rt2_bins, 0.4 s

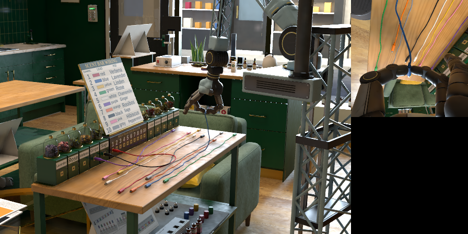R 571 -42 1022, 24 -4 -97, 79 59 17, 3, tips 0 -15 158, 30 95 176, 0 12 160, -30 95 176. Base. Camera -1015 1937 1569, 65 -73 -22, -74 -67 2

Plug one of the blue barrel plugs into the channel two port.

0 150 197 130 138 118 177 255 128 130 126 128 128 128 128 125 125 128 128 128 128 128 128
